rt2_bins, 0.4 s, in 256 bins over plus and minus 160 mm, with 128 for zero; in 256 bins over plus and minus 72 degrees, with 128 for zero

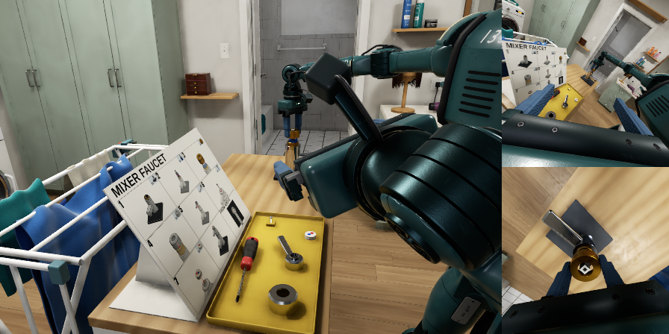R 496 -565 165, -1 1 -100, 53 85 0, 49. L 340 283 382, 34 -92 -19, -86 -39 33, 110. Base. Camera 332 667 508, 24 -90 -36, -97 -24 -3

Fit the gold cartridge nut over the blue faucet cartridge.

0 128 128 119 128 128 128 164 128 128 128 128 128 128 0 128 128 128
